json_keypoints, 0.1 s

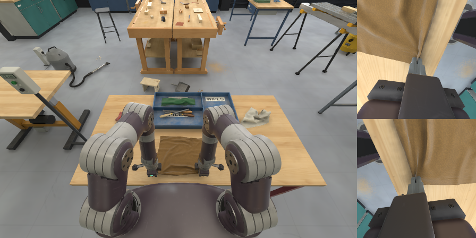R 285 -135 817, 1 0 -100, 100 0 1, 2. L 282 140 819, 0 0 -100, -100 0 0, 2. Base. Head 0 52. Camera 20 0 1678, 61 0 -79, 0 -100 0
{"right": {"points": [284.3, -135.5, 937.1, 274.4, -135.4, 817.0, 296.2, -135.3, 817.2]}, "left": {"points": [282.0, 139.1, 938.9, 270.5, 139.5, 819.0, 292.7, 139.5, 818.9]}, "base": [0.0, 0.0, 0.000], "head": [0.000, 0.909]}

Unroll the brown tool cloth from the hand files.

{"right": {"points": [282.2, -135.9, 937.9, 273.0, -135.8, 817.9, 293.0, -135.7, 818.0]}, "left": {"points": [280.6, 139.0, 939.7, 270.4, 139.4, 819.8, 290.4, 139.4, 819.7]}, "base": [0.2, 0.0, 0.000]}
